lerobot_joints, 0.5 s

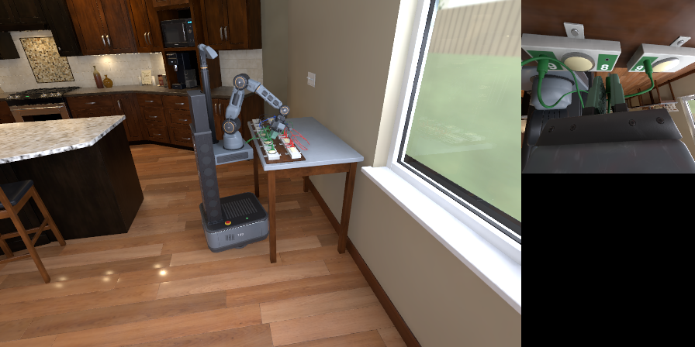R joints 33 12 118 -20 75 148, 286 -223 916, -50 -7 -87, 14 -99 -1, 11. Torso joints 403. Base. Camera -355 -1822 1499, 29 85 -45, 94 -34 -4
{"j1.pos": 33.4, "j2.pos": 12.0, "j3.pos": 117.7, "j4.pos": -19.9, "j5.pos": 74.8, "j6.pos": 147.7, "grip.pos": 12, "t1.pos": 403.1, "forward.pos": 0.0, "left.pos": 0.0, "turn_left.pos": 0.0}

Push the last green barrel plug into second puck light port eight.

{"j1.pos": 33.2, "j2.pos": 15.7, "j3.pos": 118.9, "j4.pos": -20.7, "j5.pos": 71.0, "j6.pos": 149.7, "grip.pos": 0, "t1.pos": 403.1, "forward.pos": 0.0, "left.pos": 0.0, "turn_left.pos": 0.0}
